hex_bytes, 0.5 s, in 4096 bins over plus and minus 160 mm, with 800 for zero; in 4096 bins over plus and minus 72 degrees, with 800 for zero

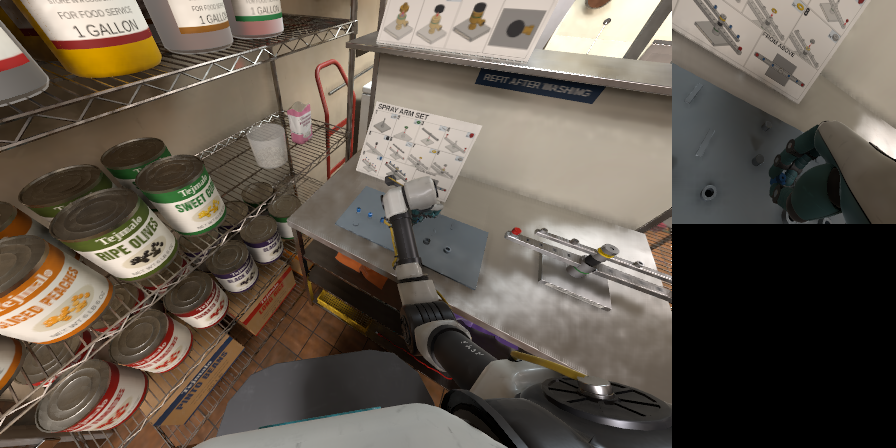R 275 567 513, 0 100 1, 69 -1 72, 2, tips 15 39 124, 25 55 125, 5 57 125, -10 41 57, -21 41 52. Base. Camera 1525, 0 76 66, 100 0 0

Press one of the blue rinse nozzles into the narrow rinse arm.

2FFAC565080C7FFA47FFF7FB7F480580080080080A7EE7FB7F88207F1800800800800800800
